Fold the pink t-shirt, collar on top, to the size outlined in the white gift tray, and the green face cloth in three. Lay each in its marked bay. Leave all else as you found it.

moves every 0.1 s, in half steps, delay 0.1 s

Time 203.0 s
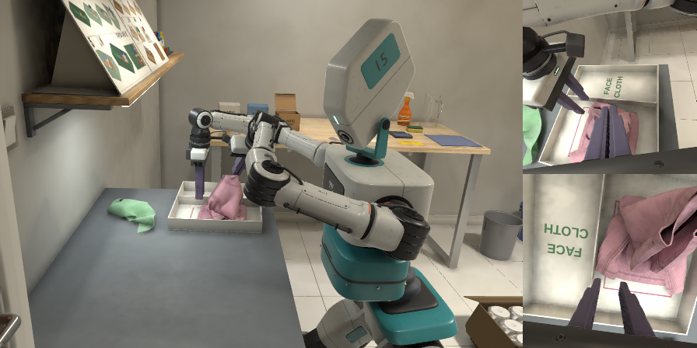C519 R454641602500600500501500400032e516590642 L485613591468573561594514532002e506579476

hold
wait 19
R504508499504500501503
R510516500508500500500
R512522501510500500500
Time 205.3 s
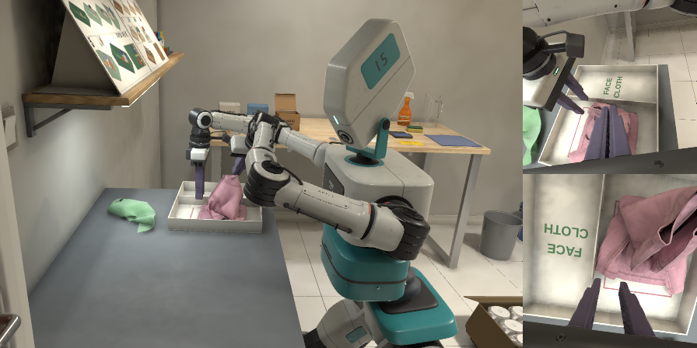C519 R455641602500600501501501400032e516590642 L485613591469573561594514532002e506579476

R512526501510500500500
R508530500508500500500
R504532499
R502526498502500500500e503500503
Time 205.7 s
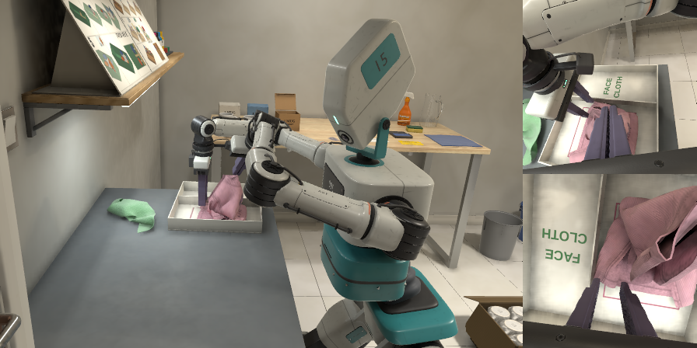C519 R457647602499600508501508400035e516592642 L485613591469573561594514532002e506579476

R502520500
R502510500
R500504500500500500497
hold
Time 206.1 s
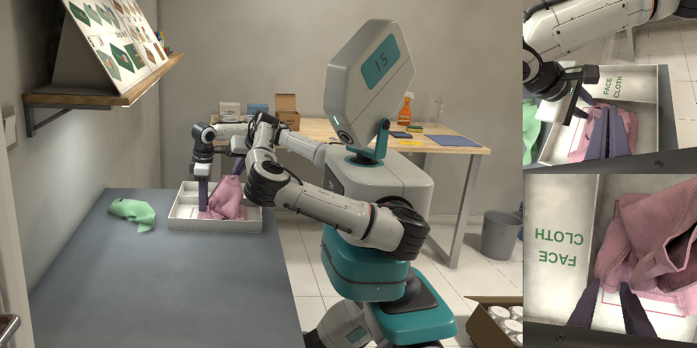C519 R457651602499600509501509400035e517592642 L485613591469573561594514532002e506579476

hold
R500502500500500500496
hold
R500502500500500500503
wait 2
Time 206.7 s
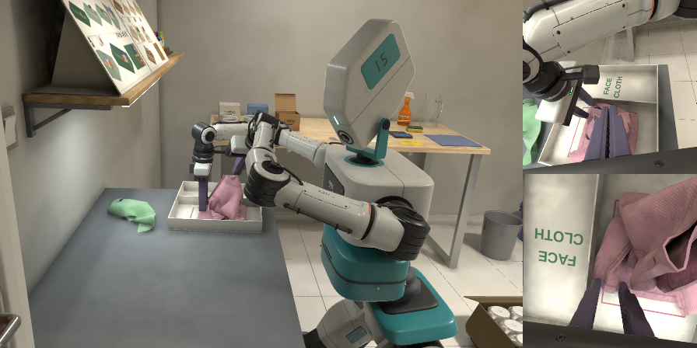C519 R457651602499600509501509400031e517592642 L485613591469573561594514532002e506579476

hold
hold
R500502498500500500490
R501502494
R499502494
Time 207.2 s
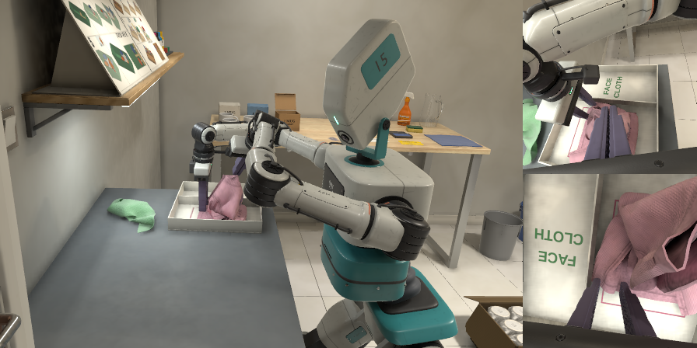C519 R457651602499600509501509400034e517592642 L485613591469573561594514532002e506579476

hold
hold
hold
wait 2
R501502496500500500490
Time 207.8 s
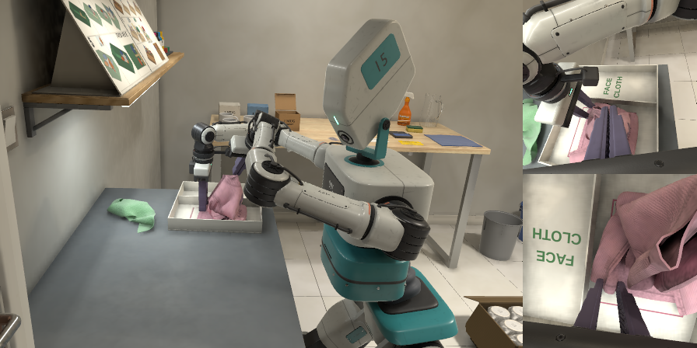C519 R457651601499600509501509400024e516592642 L485613591469573561594514532002e506579476

R501500494500500500490
hold
R498500498
hold
